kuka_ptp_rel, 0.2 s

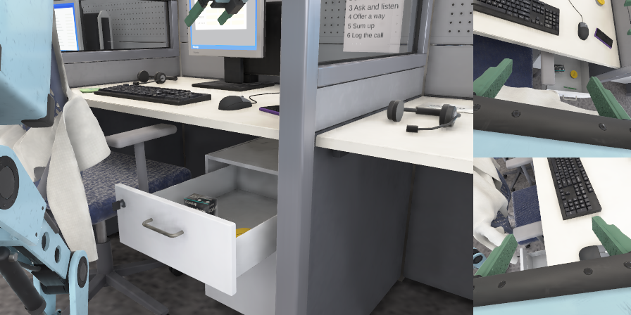R joints 30 135 -50 120 40 39 -136, 393 -451 566, 59 54 -60, 69 -72 4, 110. L joints 96 27 -61 131 60 -73 -131, 417 -40 609, 33 -70 -64, -77 -59 25, 110. Torso joints 387. Camera -755 -415 530, 96 -9 -28, -10 -100 -1

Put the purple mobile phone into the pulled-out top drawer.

; hold
